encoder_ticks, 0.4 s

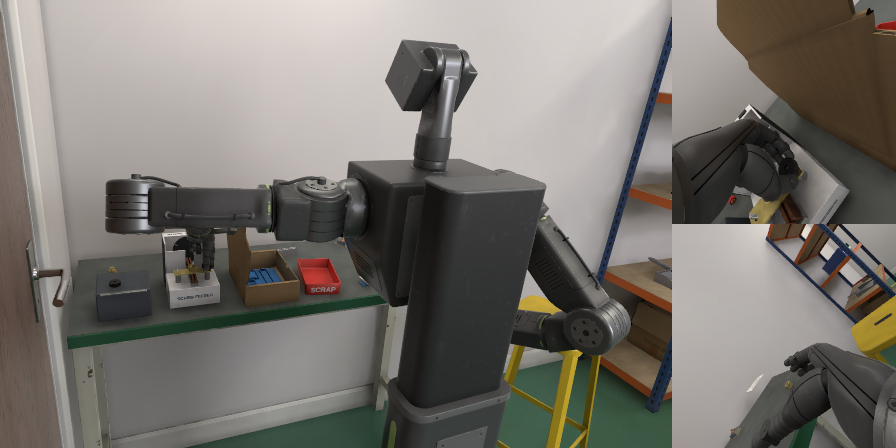R joints -57 15 -7 128 63 43 35, 289 -261 89, 96 28 5, 28 -96 4, 81, tips 13 -10 103, 18 89 104, 3 90 105, -11 90 102, -24 88 86. L joints 97 80 -117 115 61 -39 34, 479 334 98, -1 0 -100, -97 25 1, 16, tips 11 -25 104, 20 -52 105, 5 -54 105, -8 -34 48, -18 -34 44. Torso joints 717. Base. Camera -693 540 653, 85 -41 -34, -40 -91 8
1405,2220,1972,3507,2767,2534,2445,81,13,-10,103,18,89,104,3,90,105,-11,90,102,-24,88,86,3152,2956,715,3357,2747,1610,2440,16,11,-25,104,20,-52,105,5,-54,105,-8,-34,48,-18,-34,44,717,0,0,2048

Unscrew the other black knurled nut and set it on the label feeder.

1404,2220,1972,3507,2767,2534,2444,81,13,-10,103,18,89,104,3,90,105,-11,90,102,-24,88,86,3140,2957,726,3369,2694,1592,2519,2,15,-40,99,18,-45,103,4,-47,102,-8,-35,48,-18,-35,43,717,0,0,2048
